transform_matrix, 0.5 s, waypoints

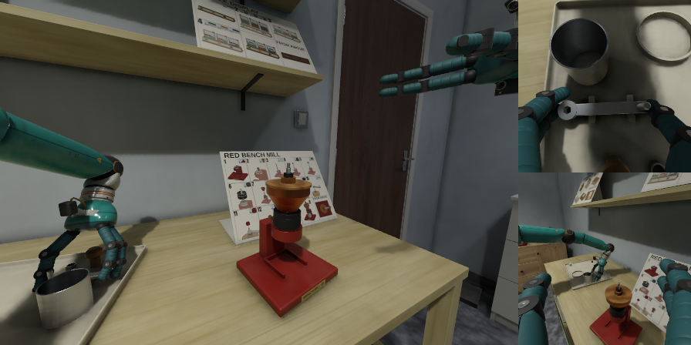R 488 -193 386, 11 99 -7, 99 -10 6, 126, tips 0 -75 146, 12 74 147, -12 74 147. L 473 390 28, -52 -20 -83, -28 96 -5, 95, tips 0 58 146, 12 -50 148, -12 -59 147. Base. Camera 200 9 274, 99 9 -14, 9 -100 0
right matrix: -0.048 0.993 0.106 0.488 0.079 -0.102 0.992 -0.193 0.996 0.056 -0.074 0.386; gripper: 0.126; thumb: 0.000 -0.075 0.146; index: 0.012 0.074 0.147; middle: -0.012 0.074 0.147
left matrix: -0.807 -0.285 -0.517 0.473 -0.212 0.957 -0.196 0.390 0.551 -0.048 -0.833 0.028; gripper: 0.095; thumb: 0.000 0.058 0.146; index: 0.012 -0.050 0.148; middle: -0.012 -0.059 0.147
base: 0.000 0.000 0.000

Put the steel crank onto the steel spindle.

right matrix: -0.048 0.993 0.106 0.489 0.079 -0.102 0.992 -0.193 0.996 0.056 -0.073 0.385
left matrix: -0.807 -0.285 -0.517 0.473 -0.213 0.957 -0.196 0.390 0.551 -0.048 -0.833 0.040; gripper: 0.078; thumb: 0.000 0.047 0.146; index: 0.012 -0.045 0.147; middle: -0.012 -0.043 0.147
